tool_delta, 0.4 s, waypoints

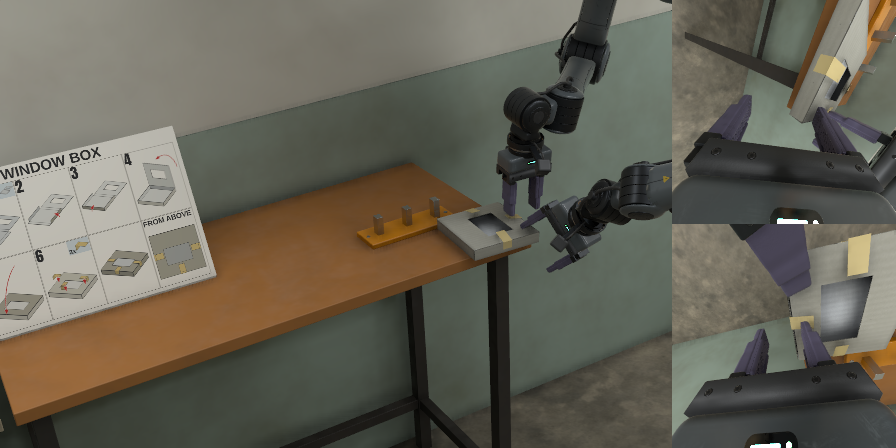R 289 868 1734, -4 99 10, -92 0 -38, 46. L 312 911 1642, -48 67 57, -43 -75 51, 86. Base. Camera 1709, -4 45 89, 100 9 0

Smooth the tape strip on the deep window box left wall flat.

R501501505500500500500 L500499501501500500499 B500500500
